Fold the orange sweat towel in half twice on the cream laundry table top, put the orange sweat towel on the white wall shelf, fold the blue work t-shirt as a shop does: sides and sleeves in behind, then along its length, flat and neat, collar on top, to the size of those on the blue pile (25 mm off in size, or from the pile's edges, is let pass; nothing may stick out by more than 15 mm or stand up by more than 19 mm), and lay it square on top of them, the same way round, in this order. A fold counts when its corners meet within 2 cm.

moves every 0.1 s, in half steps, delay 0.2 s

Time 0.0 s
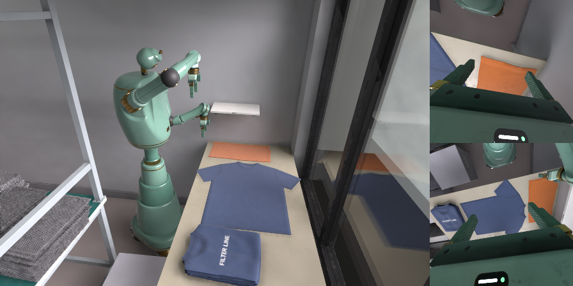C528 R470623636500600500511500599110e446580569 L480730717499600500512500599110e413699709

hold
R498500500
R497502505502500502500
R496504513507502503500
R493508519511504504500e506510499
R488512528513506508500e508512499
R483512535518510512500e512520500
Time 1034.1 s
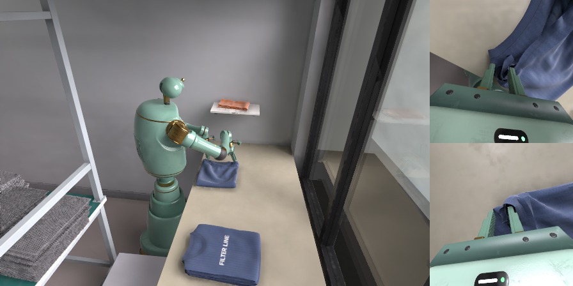C528 R542762667536593490485495401033e511707601 L489762675517597480532476409034e429718736

R499478510506498499500 L499480506507498503500
R499478508506498499503 L499478504504498501503
R499476506506500501500 L498476502504498501500
R499474504506502501500 L500476502504498501500
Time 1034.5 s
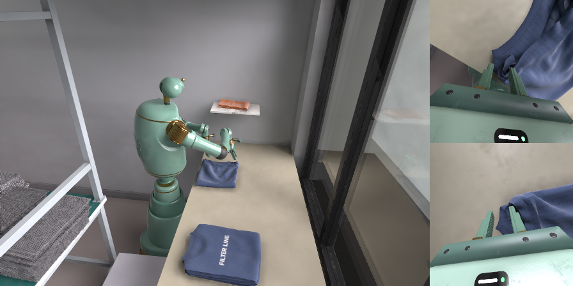C528 R542758670537593496487500401036e512706601 L489757676516598485534480408037e432716737

R498474502506500499500 L500478500502498502500
R498476500504500499500 L500480500502496502500e512492500
R496480503504500499500 L500484500e510496499
R498486502502500500503 L500488500e508494499
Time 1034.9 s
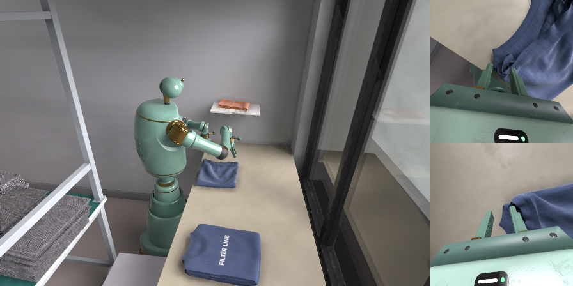C528 R542753671537593499486505401036e513705600 L489752677515598487536483408037e435713738

R498492500 L500492500e506496501
Le502498500
L498500500
hold
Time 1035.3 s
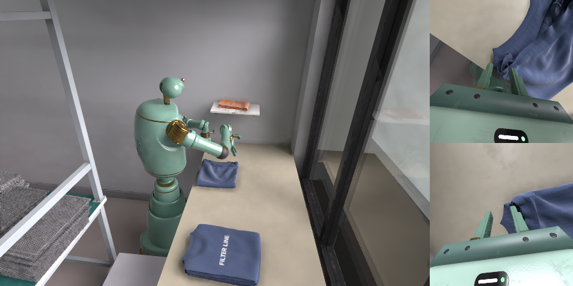C528 R542751671537593500486505401039e513705599 L490751677515598488537483409037e436712738

hold
hold
R495500497
R491502493500500502500
R486504490498500502500
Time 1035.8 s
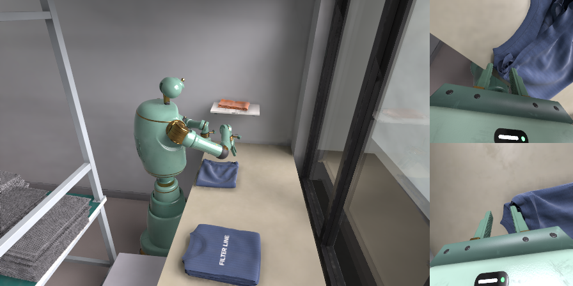C528 R542751671537593500486505401039e513705599 L489751677515598488537483409037e435712738

R482504486496500503503
R479508483496498503500
R475510483496498503500
R475512483494500503500
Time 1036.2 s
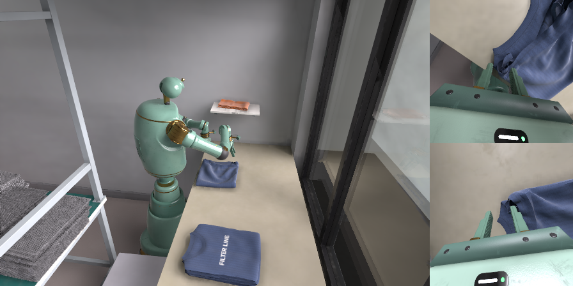C528 R538752669535594499487504401042e513706597 L489751677515598488537483409037e435712738

R475512483496500503500
R477514483496500503500
R478516485497500505503
R478518487497500505500
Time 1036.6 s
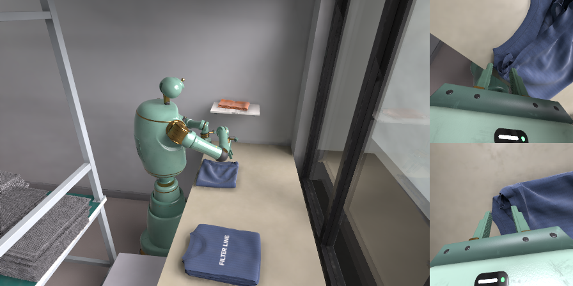C528 R533755665533594497487501401042e512708595 L489751677515598488537483409037e435712738

R480520487
R482520488498502502500
R484518490496502503500
R489512494498500502500
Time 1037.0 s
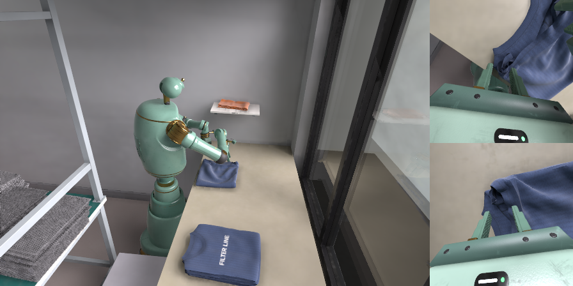C528 R529759662531595495487499401045e511711593 L489751677515598488537483409037e435712738

R491508495
R495504497
hold
R500500500498500500500
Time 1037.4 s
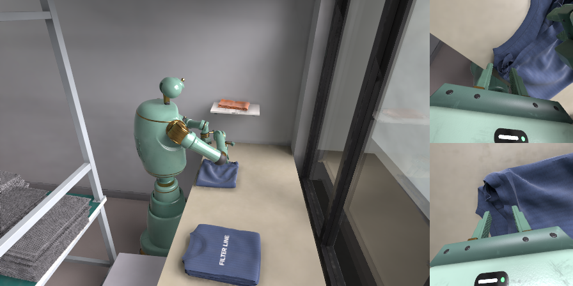C528 R527761661530595494487498401045e510712592 L489751677515598488537483409037e435712738

hold
hold
R500500498
R500504498
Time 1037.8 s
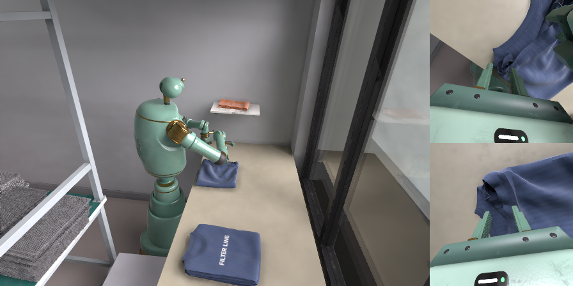C528 R527762661530595493487497401045e510711592 L489751677515598488537483409037e435712738

R499508496
R499508496500500500496
R501510496
R501512494500500500497
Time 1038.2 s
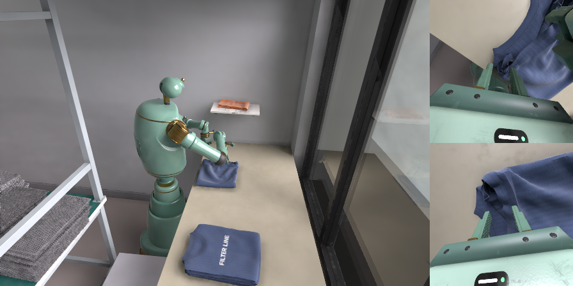C528 R527763661530595493487497401042e510712592 L489751677515598488537483409037e435712738

R501514494
R501512494
R501510494
R501510496500500500497
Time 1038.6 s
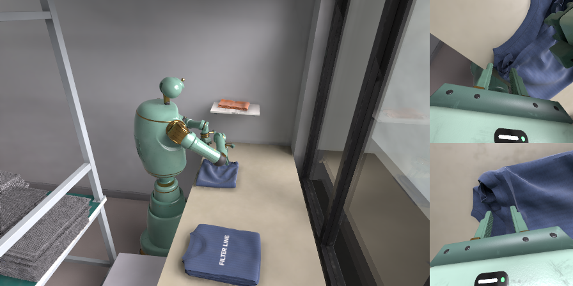C528 R527766659530595493487497401038e509713591 L489751677515598488537483409037e435712738

R499508496
R500504498
hold
hold
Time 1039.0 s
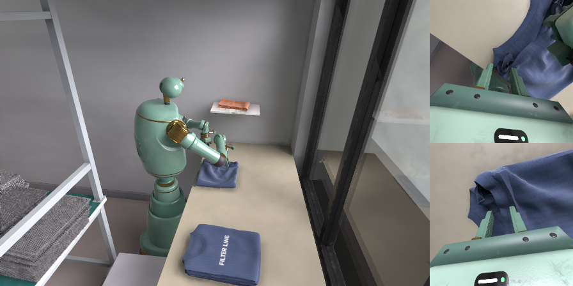C528 R527768658530595493487497401035e509713590 L489751677515598488537483409037e435712738

R498500500
hold
R498500500502500500494
hold
R500500500500500500494
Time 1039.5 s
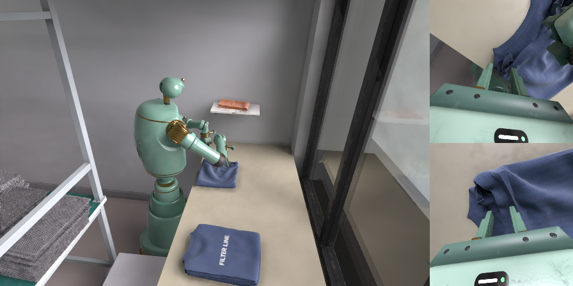C528 R527768659530595493487497401029e509714590 L489751677515598488537483409037e435712738

R500500502
R500498502500500500492
R500498502
R500500502500500500492
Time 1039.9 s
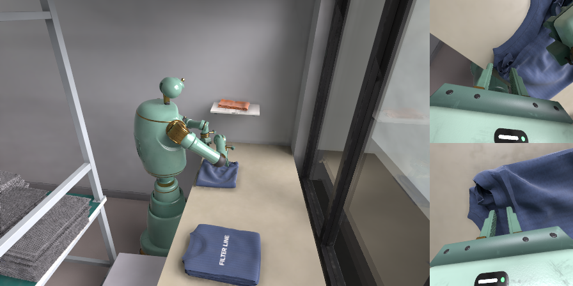C528 R527768659530595493487497401015e509713590 L489751677515598488537483409037e435712738

hold
R500498502500500500495
R500498502
R498500502
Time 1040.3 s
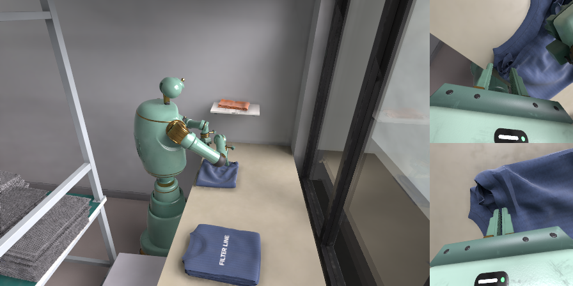C528 R527768659530595493487497401002e509713591 L489751677515598488537483409037e435712738

hold
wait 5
R500498500
R500494502
R501492504
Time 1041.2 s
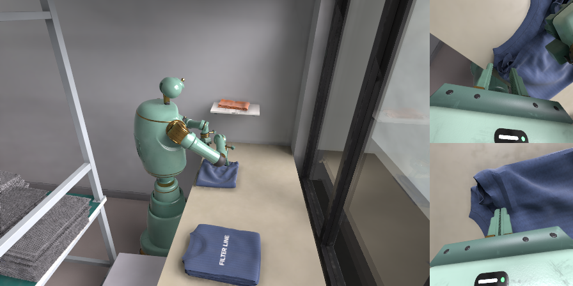C528 R527768660530595493487497401002e509713591 L489751677515598488537483409037e435712738

R499492504
R499492506
R499490508
R499492508
